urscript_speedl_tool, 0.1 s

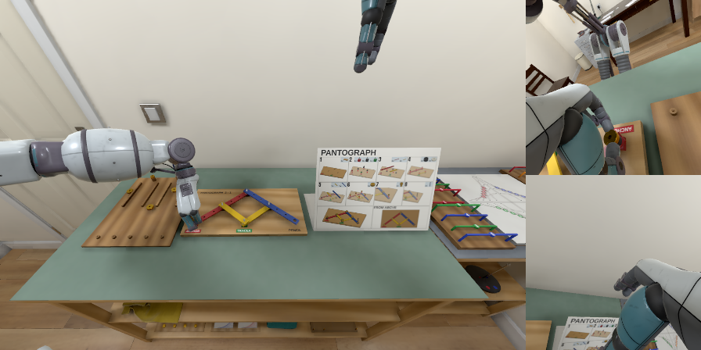R 208 42 433, 0 100 0, 45 0 89, 119, tips 21 -14 152, 30 130 154, 6 130 155. L -247 532 387, 1 100 3, -39 -2 92, 8, tips 25 -37 132, 27 -77 135, 9 -54 81. Base. Camera 570, 0 63 77, 100 0 0

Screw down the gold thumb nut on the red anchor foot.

speedl(in_tool([0.000, 0.000, 0.000, 0.00, 0.00, 0.00]), a=5) # right
rq_move(0) # right
set_thumb([0.000, 0.000, 0.000]) # right
set_index([0.000, 0.000, 0.000]) # right
set_middle([0.000, 0.000, 0.000]) # right
speedl(in_tool([0.001, -0.007, -0.003, -0.01, -0.02, 1.93]), a=5) # left
rq_move(255) # left
set_thumb([0.000, 0.000, 0.000]) # left
set_index([0.000, 0.000, 0.000]) # left
set_middle([0.000, 0.000, 0.000]) # left
set_base([0.000, 0.000, 0.00])
